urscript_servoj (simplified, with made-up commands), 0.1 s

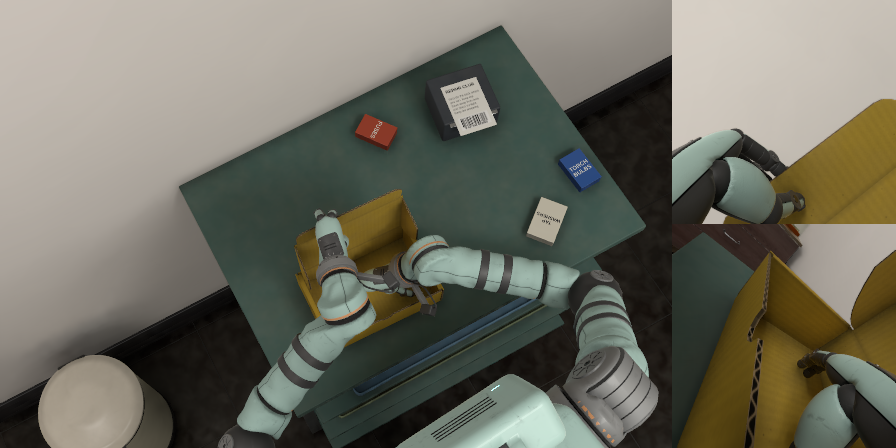R joints 31 37 -37 101 67 -67 10, 466 -111 778, 2 3 -100, 60 80 3, 81, tips 13 -31 89, 18 110 90, 4 109 92. L joints 59 14 -45 105 24 -89 89, 544 -86 1036, 49 -32 -81, -83 13 -55, 0, tips 13 -32 104, 18 -43 104, 1 -42 104. Torso joints 247. Base. Camera 37 166 2469, 33 -16 -93, -56 -82 -5
right: servoj([0.5347, 0.6437, -0.6495, 1.7711, 1.1701, -1.1723, 0.1728])
right: rq_move(0)
right: set_thumb([0.013, -0.031, 0.089])
right: set_index([0.018, 0.110, 0.090])
right: set_middle([0.004, 0.109, 0.092])
left: servoj([1.0276, 0.2454, -0.7818, 1.8410, 0.4172, -1.5550, 1.5520])
left: rq_move(255)
left: set_thumb([0.013, -0.032, 0.104])
left: set_index([0.018, -0.043, 0.104])
left: set_middle([0.001, -0.042, 0.104])
set_torso([0.247])
set_base([0.000, 0.000, 0.0000])

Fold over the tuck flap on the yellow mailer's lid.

right: servoj([0.5306, 0.6335, -0.6585, 1.7407, 1.1664, -1.1596, 0.1536])
right: set_thumb([0.015, -0.025, 0.094])
right: set_middle([0.002, 0.103, 0.095])
left: servoj([0.9545, 0.2804, -0.8789, 1.9357, 0.1706, -1.4896, 1.6191])
left: set_thumb([0.017, -0.063, 0.086])
left: set_index([0.015, -0.024, 0.094])
left: set_middle([0.004, -0.033, 0.099])
set_base([0.000, 0.000, 0.0002])
